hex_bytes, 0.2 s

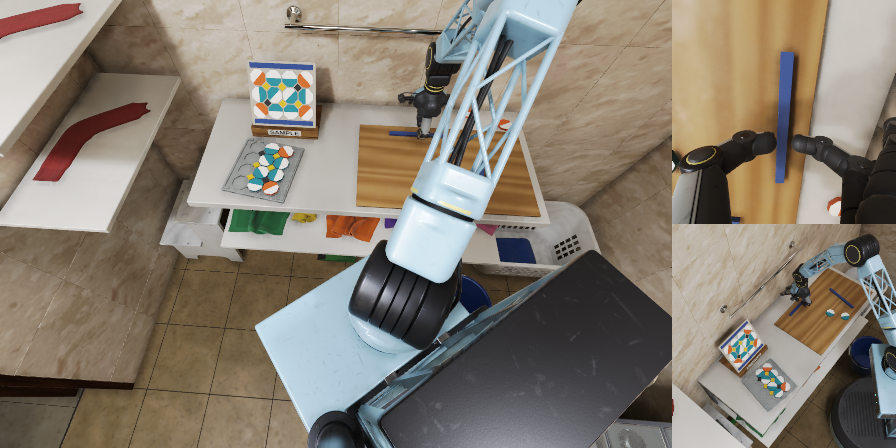R 298 815 835, 0 100 5, 6 -5 100, 17, tips 0 -21 158, 30 124 157, 0 19 160, -30 125 156. Camera 854, 0 88 48, 100 0 0

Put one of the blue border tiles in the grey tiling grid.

7FF7FD850800800800E35800800800800800800800800800800800800
